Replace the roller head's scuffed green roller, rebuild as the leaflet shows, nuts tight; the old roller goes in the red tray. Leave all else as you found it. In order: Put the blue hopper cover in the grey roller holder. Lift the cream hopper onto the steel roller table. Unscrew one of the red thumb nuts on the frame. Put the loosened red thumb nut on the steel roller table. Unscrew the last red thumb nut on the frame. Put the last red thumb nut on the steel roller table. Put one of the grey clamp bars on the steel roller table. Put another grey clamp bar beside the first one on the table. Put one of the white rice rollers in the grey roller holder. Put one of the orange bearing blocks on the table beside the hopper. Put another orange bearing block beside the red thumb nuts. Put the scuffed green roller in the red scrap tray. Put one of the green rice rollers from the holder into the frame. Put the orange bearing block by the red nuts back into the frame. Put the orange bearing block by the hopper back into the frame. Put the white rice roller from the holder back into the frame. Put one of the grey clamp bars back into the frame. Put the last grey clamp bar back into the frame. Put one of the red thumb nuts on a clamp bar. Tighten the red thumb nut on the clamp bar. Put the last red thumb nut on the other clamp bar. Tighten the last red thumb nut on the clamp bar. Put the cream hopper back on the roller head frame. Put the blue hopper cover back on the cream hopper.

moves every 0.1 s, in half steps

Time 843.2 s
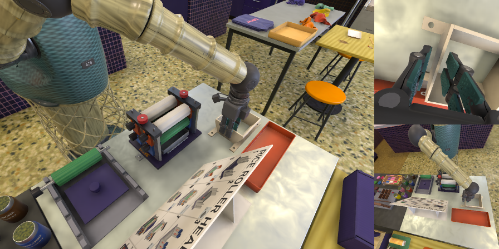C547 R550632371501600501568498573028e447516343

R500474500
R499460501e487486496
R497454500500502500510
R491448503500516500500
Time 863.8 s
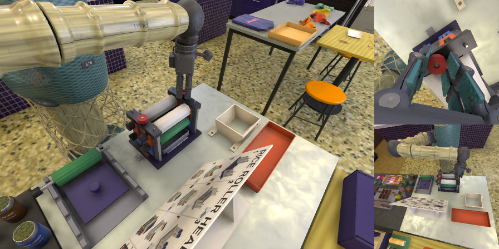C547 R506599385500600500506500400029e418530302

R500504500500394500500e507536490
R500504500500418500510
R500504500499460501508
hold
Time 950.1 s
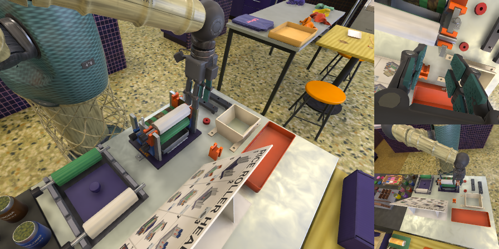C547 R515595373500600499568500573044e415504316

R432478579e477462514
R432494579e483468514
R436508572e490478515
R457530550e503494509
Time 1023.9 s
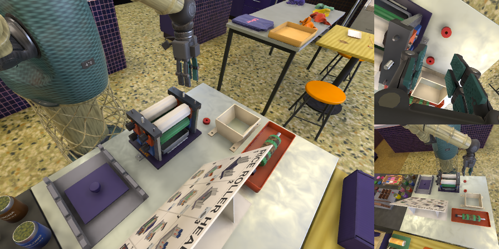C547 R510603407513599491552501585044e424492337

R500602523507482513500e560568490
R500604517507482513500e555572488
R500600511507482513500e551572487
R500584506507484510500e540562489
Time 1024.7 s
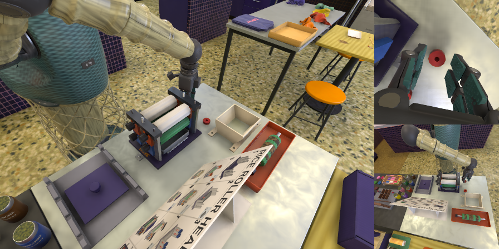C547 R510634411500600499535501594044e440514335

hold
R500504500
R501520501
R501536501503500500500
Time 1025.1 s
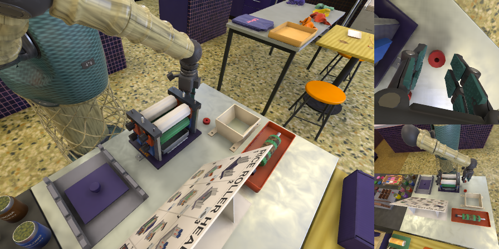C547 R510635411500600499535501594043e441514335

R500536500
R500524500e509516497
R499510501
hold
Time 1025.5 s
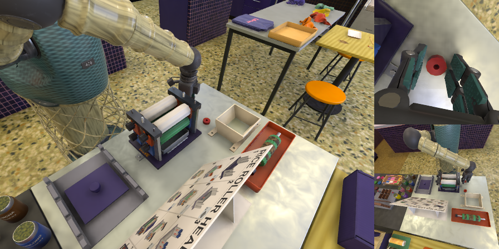C547 R510641411500600501535500594044e443518334

R500500500
R500500500500500500460
R500500500500500500460
R500500500500500500460
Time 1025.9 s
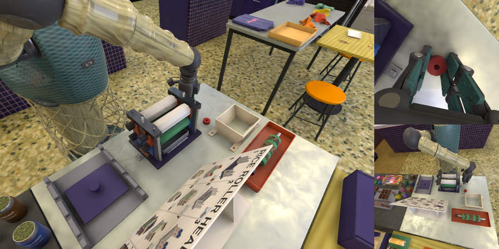C547 R510641411500600501535500594027e443518334

R500500500500500500472
hold
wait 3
R500492500
R500480500500498500500
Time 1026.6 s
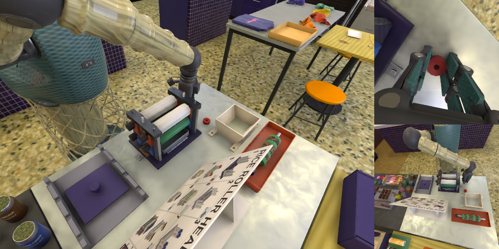C547 R510641411500600501535500594026e443517334

R500450500500488500500e483484491
R500422500500476500500e473478484
R497404497500468500500e465470481
R494398494500466500500e461470477
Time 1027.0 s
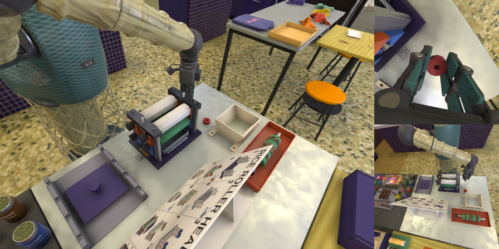C547 R509623410500600500516500599026e437512331

R492398489499464501500e458472474
R489400483499464501500e457474475
R488400479500464500500e454478472
R484402471500464500500e453480468
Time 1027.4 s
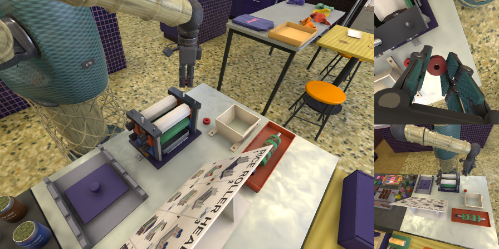C547 R507601406500600500489500599026e427507325

R471428453499466501500e446492455
R458454430499466501500e435504438
R449476416501464501500e426514429
R448484408501464501500e424520429
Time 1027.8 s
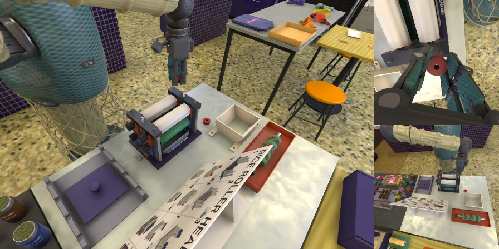C547 R498591391500600501464499593026e413507313

R448490411499464501500e424524432
R447490413499464501500e422526436
R447490413499466501500e416526439
R447490410499466501500e416530445
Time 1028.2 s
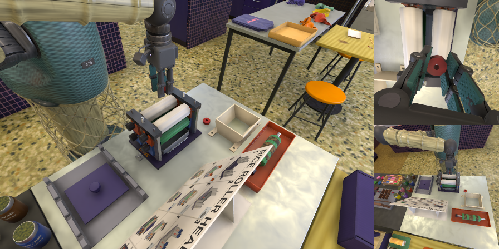C547 R487589371500600500440500580026e396512298

R448490411499464501500e416532447
R449494416499464501500e418534452
R455506424499466501500e431536460
R463520438499468501500
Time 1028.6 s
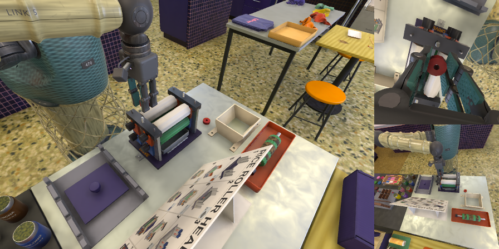C547 R477588356500600500423500564026e378520288

R481528466500480500500
R496528490
R501522501
R500512503
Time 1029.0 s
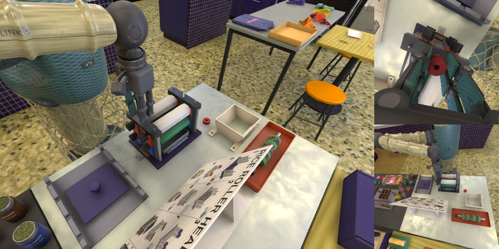C547 R475594351500600500418500557026e374524285

R499504501
hold
hold
hold
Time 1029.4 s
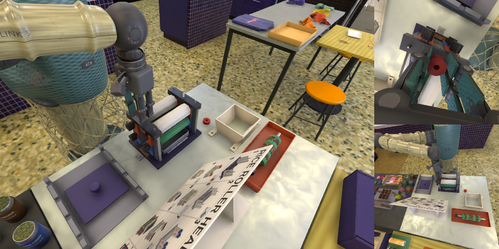C547 R475594351500600500418500557026e374524285

R501504501499500501500
R501510501
R500516503
R499520501e503514494
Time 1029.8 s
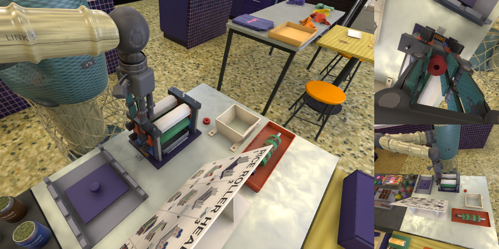C547 R475596351499600499418500557026e375524285

R500520500
R500518500
R501510501
hold
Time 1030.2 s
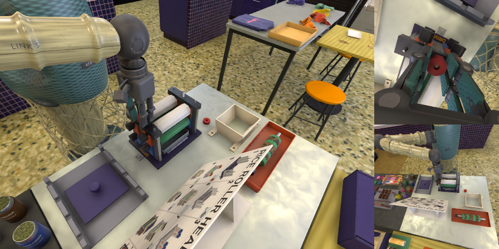C547 R475600351499600499418500557026e376526284

hold
R501502501499544499500
R501502501499588499500e498478510
R501502501499606499500
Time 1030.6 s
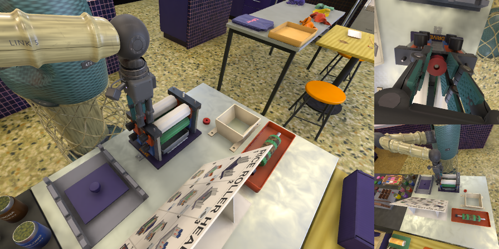C547 R475600351499600500448500585026e376523285

R501502501499608499500e498472513
R501502501499608499500
R501502501499608499500e498468516
R501502501499608499500
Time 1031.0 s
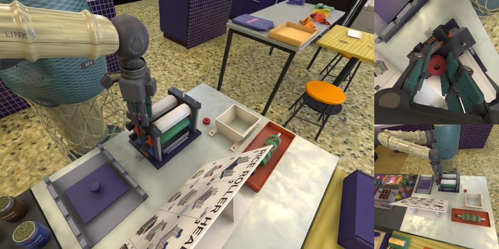C547 R475600351500600500525500597026e375517288

R501502501499610499500e500466520
R501502501500608500500
R501500501500608500500e501466521
R501500501497608500500
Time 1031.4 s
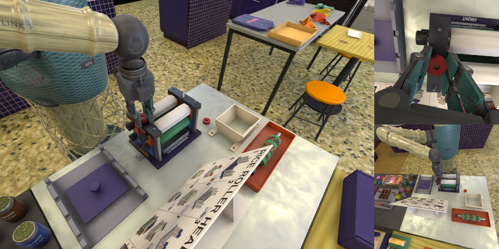C547 R475600351500600500582500557026e375509293

R501500501500608500500e501460527
R501500501500608500500e501460527
R501500501499606501500e504456533
R501500501500608500500e504454535
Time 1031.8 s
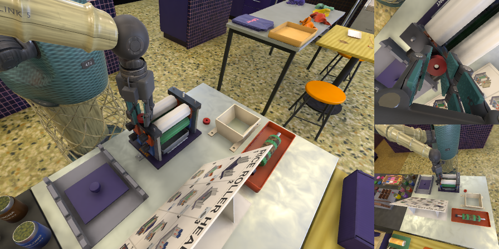C547 R475600351500600500596500471026e375500299

R501500501500600500511e504456535
R501500501500564500500
hold
hold
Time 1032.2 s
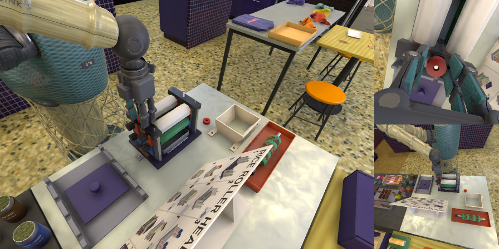C547 R475600351500600500578500437037e375494304

hold
hold
hold
R500500500499456501500e499522482
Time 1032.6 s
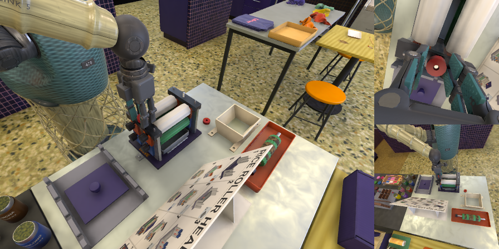C547 R475600351500600500580500441037e375494304

R500500500499410501500e499544465
R500502500500392500500
R500500500500392500500e498546466
R500500503500392500500
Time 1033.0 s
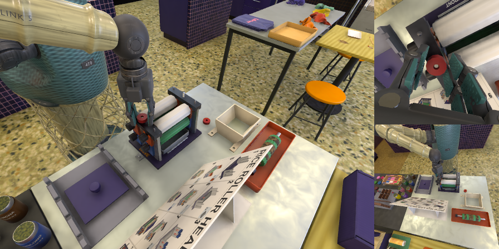C547 R475600351500600499599500516037e375503297

R501500501501392501500e501544472
R500500500500392500500e502544473
R500502500500392500500
R500500500500390500500e502536479
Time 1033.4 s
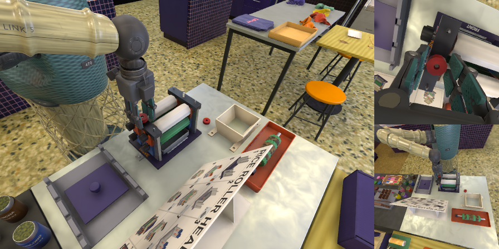C547 R475600351500600499557501582037e375512291

R500500503499392501500e503538480
R500500500500392500500
R500500500501392501500e503534483
R499500501500394500500
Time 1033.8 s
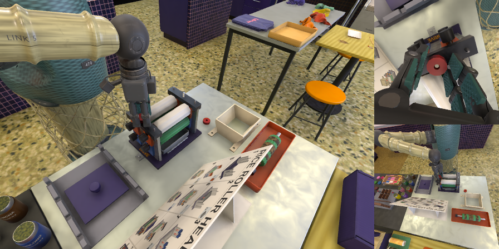C547 R475600351500600500480500598037e375519287

R501502501500396500500e504530487
R501500501500396500500e504532487
R500500500500396500500
R499500501500396500500e504526490
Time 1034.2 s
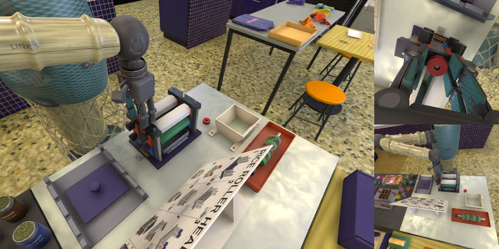C547 R475600351500600500417500556037e376526285

R500500503499396501500
R501502501499398501500e506530489
R500500500500398500500
R500500500501396501500e502526490
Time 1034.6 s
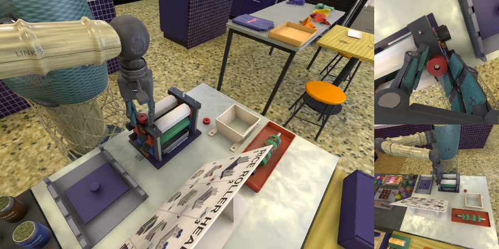C547 R475600351500600499402500482037e377531282

R500498500500396500500
R501500501500398500500e503526492
R500500503500398500500
R499500501501396501500e506524494
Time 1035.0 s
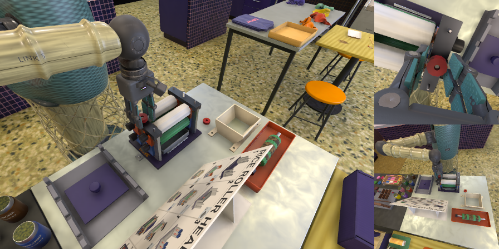C547 R475600351500600499442499419037e377536281

R500500500500396500500
R501500501500396500500e503520494
R501498501500396500500
R500500500500410500500e504520496
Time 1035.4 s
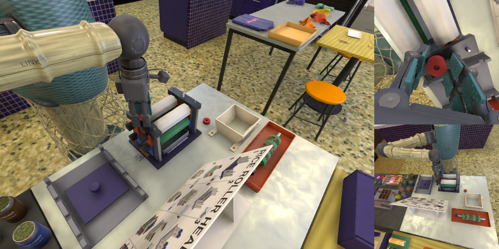C547 R475600351500600499515499401037e378540280

R500500500500448500500
R499500501500484500500
hold
R500500503500500500462
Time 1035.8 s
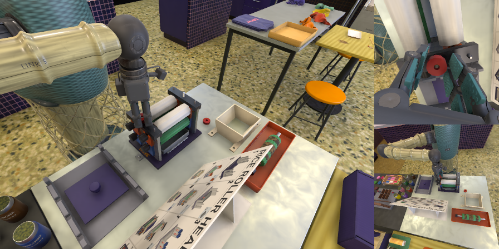C547 R475600351500600499529499404037e378542279

hold
hold
hold
hold
hold
